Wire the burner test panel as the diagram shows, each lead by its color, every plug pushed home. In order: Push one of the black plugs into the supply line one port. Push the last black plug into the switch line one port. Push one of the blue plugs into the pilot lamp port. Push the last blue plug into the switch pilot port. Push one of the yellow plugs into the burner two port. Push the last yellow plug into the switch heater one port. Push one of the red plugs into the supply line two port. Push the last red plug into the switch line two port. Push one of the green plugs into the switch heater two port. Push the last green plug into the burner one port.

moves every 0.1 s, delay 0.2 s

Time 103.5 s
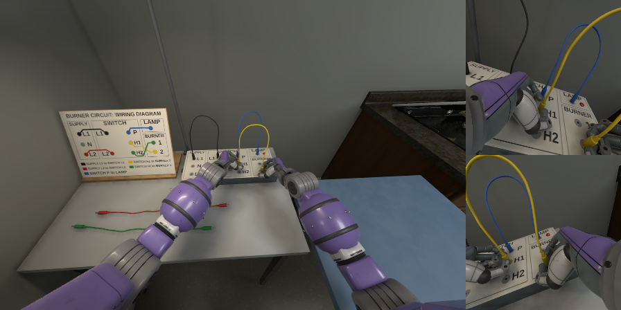C544 R529631362434567533544500590009t518530606i517565608m506544572r490540564e573605253 L508630372571562534543500410010t518470606i518435608m506456572r490460565e448599268 E497544

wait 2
Rr500500501
hold
R502498499 L497497498r500500501
R506491496 L492490496
R510485494 L487483493
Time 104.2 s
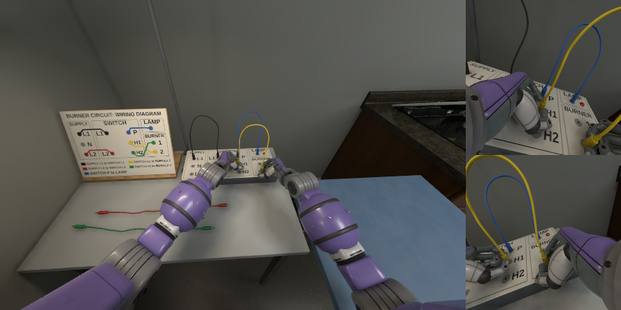C544 R529631362434567533544500590009t518530606i517565608m506544574r490540566e573605253 L508630372571562533543500410009t518470606i517435608m506456574r490460566e448599268 E497544

R512483492 L484479491
R512482490500499498500 L479480487500501502500
R511481487500498497500 L476483481499502505500e468498491
R508482482499497495500 L472486474497503508500
R505485476498496491500 L471488470497504510500
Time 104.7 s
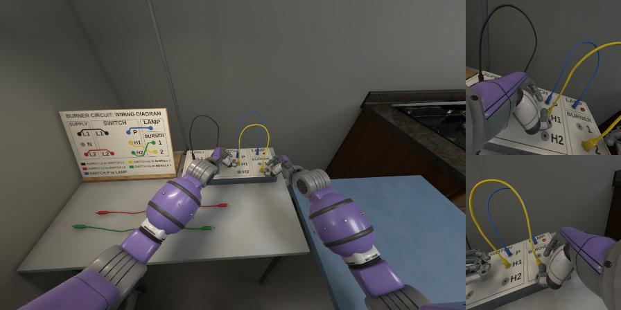C544 R534623359434568533544499590009t518530606i517565608m506544574r490540566e578603250 L501621368570563534543501409009t518470606i517435608m506456574r490460567e440600265 E497544

R503487472498495489500 L469490467497504511500
R501489471497494488500 L470491468497504511500
R500490472497494488500 L470491469496504511500
R500490473498494489500 L469492468496504511500
R500492475498494491500 L473492471497504510500
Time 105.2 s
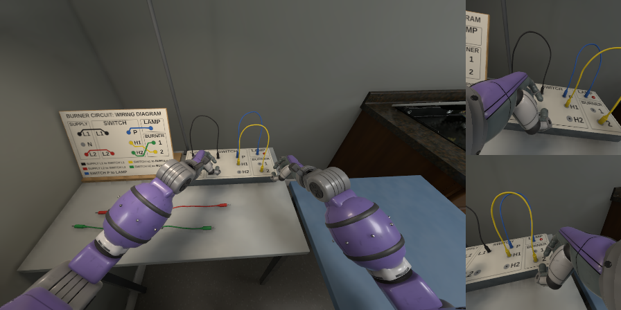C544 R537615344446580525536495593009t518530606i517565608m506544574r490540566e588600244 L483615351558577526536504407009t518470606i517435608m506456574r490460567e417597256 E497544

R500493478498495492500 L478494476497503509500e474486490
R500495485498497494500 L485496484498502506500
R500498494499498497500 L493498493
R500500499499499499500
hold
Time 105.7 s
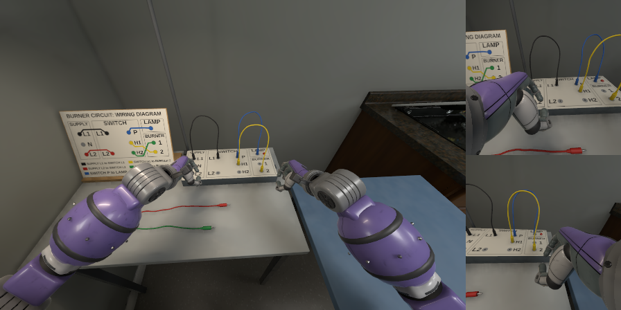C544 R538612333456588519527493596009t518530606i517565608m506544574r490540566e593597242 L471612338547586520531505405009t518470606i517435608m506456574r490460567e406591251 E497544

hold
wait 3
L500499500
hold
hold
hold
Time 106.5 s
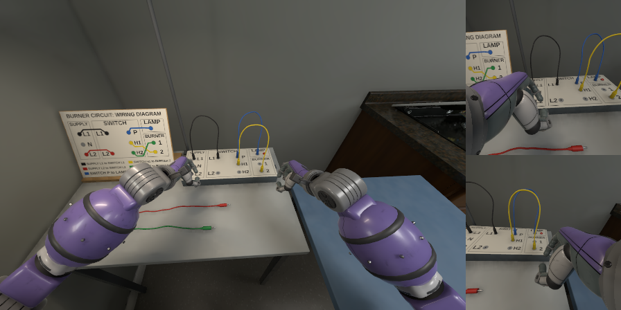C544 R538612333457588518527494596009t518530606i517565608m506544574r490540566e593597242 L471612338547586520531505405009t518470606i517435608m506456574r490460567e406591251 E497544

L499500501
L496499504501500502500
L490496508502501504500e503502501
L483493513503501506500e506505500
L476492517504501508500e507506500
L468491520505501510500e509507500
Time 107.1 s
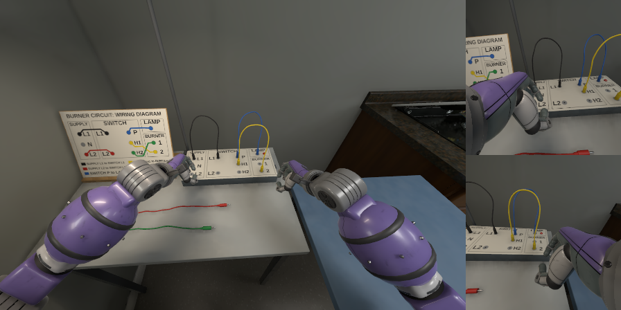C544 R538612333457588518527494596009t518530606i517565608m506544574r490540566e593597242 L466610341542588522529509405009t518470606i517435608m506456574r490460567e407592251 E497544

L459490521505500513500e511508499
L451491520504500515500e513509499
L445495516503500515500e514510498
L438500510501500515500e514511497
L432505503498500516500e515511496
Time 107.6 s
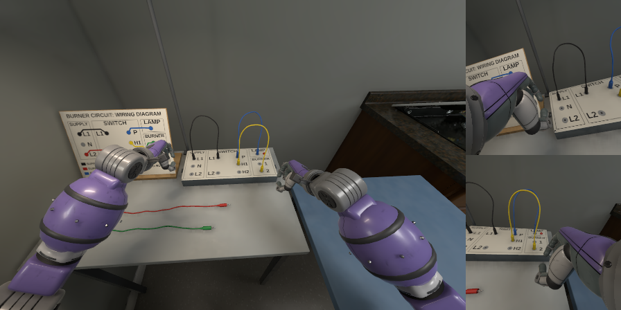C544 R538612333457588518527494596009t518530606i517565608m506544574r490540566e593597242 L442606352521594528524523406009t518470606i517435608m506456574r490460567e413596251 E497544

L431512495496500516500e516510496
L431519487494500515500e517510494
L434525479492501513500e517510494
L439530472491501512500e517510494
L447535467490502510500e516509493
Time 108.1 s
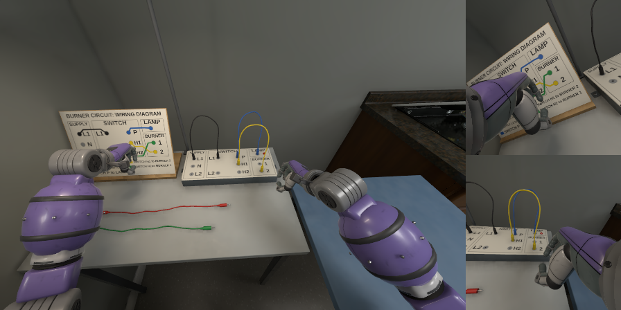C544 R538611333457588518527494596009t518530606i517565608m506544574r490540566e593597242 L404613348496598520517520404009t518470606i517435608m506456574r490460567e421601248 E497544

L454536464490503508500e515508493
L464534465491504506500e513507494
L473532467492503504500e512506495
L480526471493503503500e510504496
L485521476494503502500e508503497
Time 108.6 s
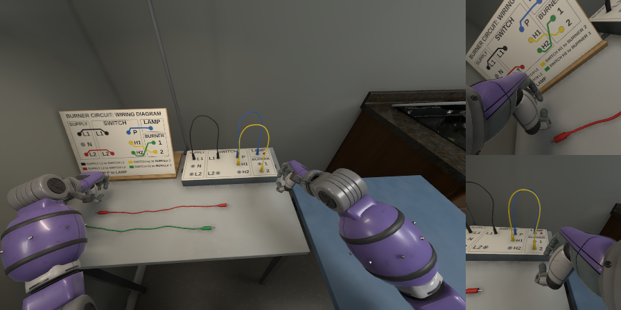C544 R538611333457588518527494596009t518530606i517565608m506544574r490540566e593597242 L381632328485599504510506401009t518470606i517435608m506456574r490460567e428605244 E497544

L491514484496502502500e505502498
L496507492
hold
L500500500
hold
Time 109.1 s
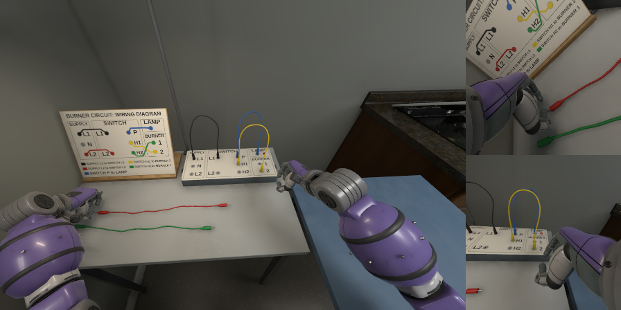C544 R538611333457588518527494596009t518530606i517565608m506544574r490540566e593597242 L377638321483598499506500400009t518470606i517435608m506456574r490460567e431606243 E497544

hold
L500500500
R499501500
R493504500500499497500
R485507499499497493500
R477511499498495490500
R470515498497493487500
R466517498497492485500
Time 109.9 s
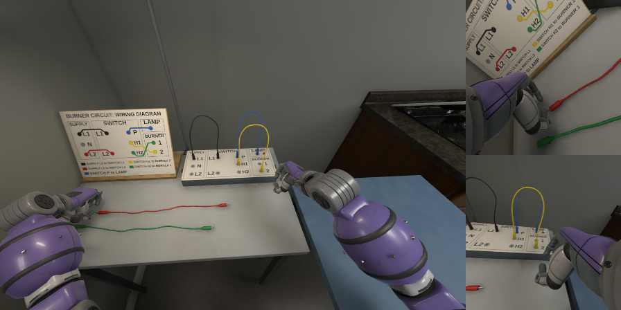C544 R535613333461590517524493597009t518530606i517565608m506544574r490540566e591598244 L377638321482598499507500400009t518470606i517435608m506456574r490460567e431606243 E497544

R466517498498493485500e475506523
R465518497497493485500
R465518497497492485500
R465517498497492486500
R465518498497492485500
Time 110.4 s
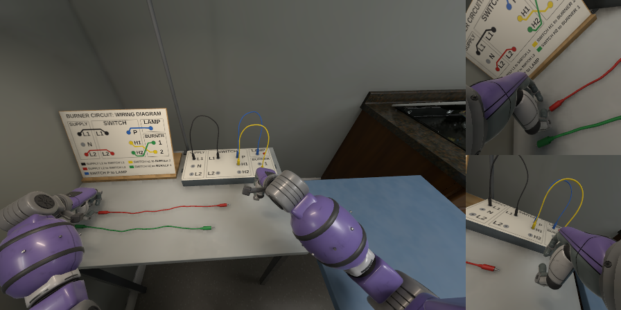C544 R517624331487599507508494599009t518530606i517565608m506544574r490540566e574602258 L377638321482598499507500400009t518470606i517435608m506456574r490460567e431606243 E497544

R466520497498493486500
R467522497498493487500
R473521498498495490500
R480516498499496493500
R490509498499498497500
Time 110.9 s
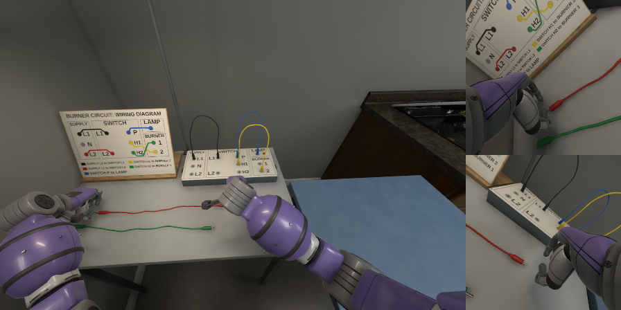C544 R501634330511599503494498600009t518530606i517565608m506544574r490540566e560603264 L377638321482598499507500400009t518470606i517435608m506456574r490460567e431606243 E497544

R497503500
R500501500500500500500
R500500500
hold
hold
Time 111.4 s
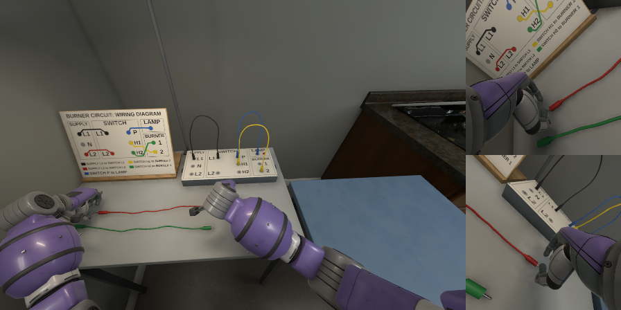C544 R496638329517598502491500600009t518530606i517565608m506544574r490540566e554603266 L377638321483598499507500400009t518470606i517435608m506456574r490460567e431606243 E497544

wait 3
R493504499 L507504501e500501494
R487509498 L514509501500501500500e500502488
R486512498500501500500 L514513501e502503490
R491513499 L510514501500501499500
R495512500 L506513501
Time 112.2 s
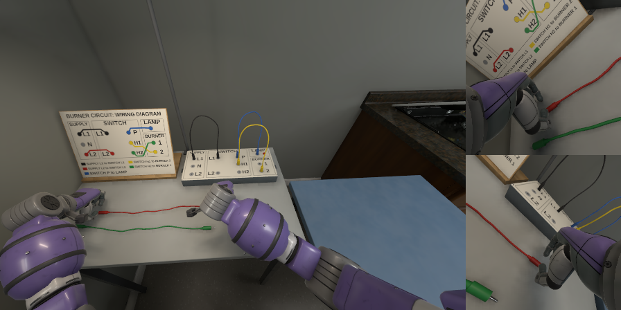C544 R493640329517598502491500600009t518530606i517565608m506544574r490540566e552603266 L380640321482598499506500400009t518470606i517435608m506456574r490460567e431607241 E497544

R499510500e501499501 L502510500500501500500e497500495
R500506499 Le496500495
hold
hold
Rt500505500i501495500 Lt500495500i501505500
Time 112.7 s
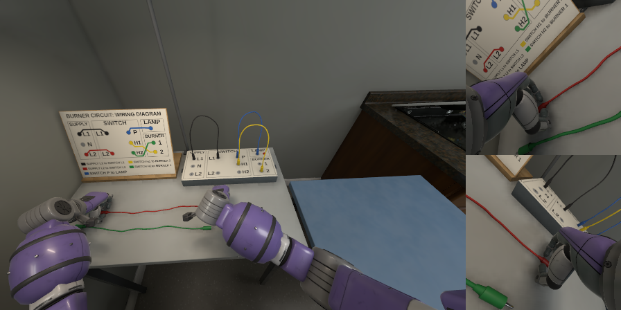C544 R490645329517598502492499600009t518530606i518564607m506544574r490540566e550604266 L382645321483599499505500400009t518470606i518435607m506456574r490460567e431607238 E497544

hold
hold
Ri500496501 L500501500i500504501
Ri500496501 Li500504501
Rt500497500i500500501 Lt500503500i500500501
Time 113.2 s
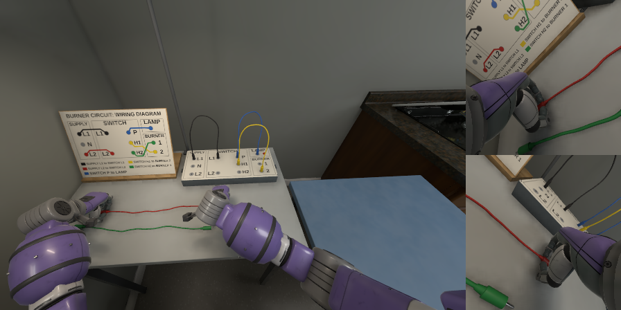C544 R490645328517598502492499600002t518534606i518560607m506544574r490540566e550604266 L382645321483599499505500400002t518466606i519440607m506456574r490460567e431607238 E497544

Rt500502497i500497498m500500499r500500499 Lt500498498i500503498m500500499r500500498
Rt501508495i501493496m500500497r500500497 Lt501492496i502507496m500500497r500500497
Rt501512494i502489494 Lt501488494i502511494
Rm500500497r500500497 Lt501490495i502509495m500500497r500500497
Rt501511496i502489495m500500497r500500497 Lt501489495i502511494m500500497r500500497
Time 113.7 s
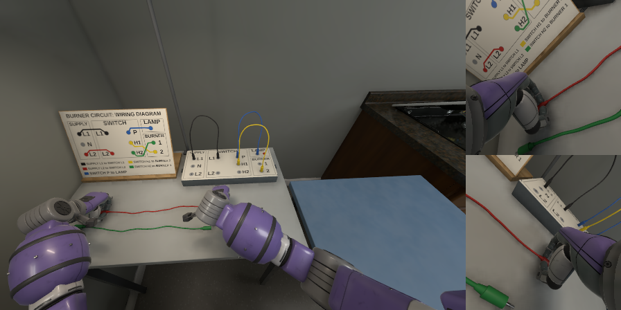C544 R490645328517598502492500600000t518536604i519557606m506544572r490540564e550604266 L382645321483599499505500400000t518465605i519443606m506456572r490460564e431607238 E497544

Rm500500497 Lm500500497
Ri502488494m500500497r500500497 Li500511494m500500497r500500497
Rm500500497r500500497 Lm500500497
Lt503489495i495509495m500500497r500499497
R500502500m500500497r500501497
